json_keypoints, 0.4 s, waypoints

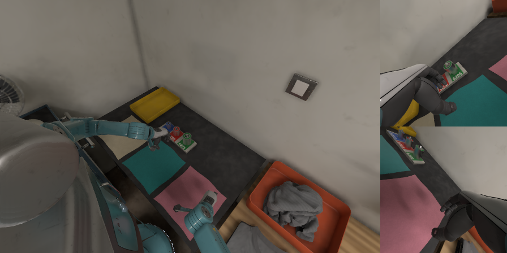R 421 -91 103, 0 0 -100, 93 38 0, 46, tips 15 17 124, 21 78 125, 4 79 125. L 414 279 136, 0 0 -100, -96 -29 0, 49, tips 15 -15 125, 21 -79 126, 4 -79 126. Base. Camera 227 -239 903, 37 53 -76, 83 -56 1
{"right": {"points": [421.0, -90.7, 222.9, 390.3, -103.4, 102.9, 451.6, -78.4, 102.9], "thumb": [15.1, 17.1, 124.1], "index": [21.0, 77.9, 125.4], "middle": [4.3, 78.9, 125.0]}, "left": {"points": [413.9, 278.3, 256.5, 381.1, 268.5, 136.4, 446.9, 288.8, 136.5], "thumb": [15.4, -14.8, 124.6], "index": [21.2, -78.6, 125.5], "middle": [3.8, -78.9, 125.6]}, "base": [0.0, 0.0, 0.000]}

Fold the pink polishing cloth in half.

{"right": {"points": [420.1, -90.6, 198.9, 388.3, -103.7, 78.9, 452.3, -77.6, 79.0], "thumb": [14.9, 14.7, 124.1], "index": [21.0, 79.2, 125.5], "middle": [4.2, 78.9, 125.2]}, "left": {"points": [405.3, 199.9, 252.0, 370.8, 193.8, 132.0, 440.3, 206.9, 132.1], "thumb": [15.4, -13.9, 124.6], "index": [21.2, -79.9, 125.5], "middle": [3.8, -79.9, 125.3]}, "base": [0.2, 0.0, 0.000]}
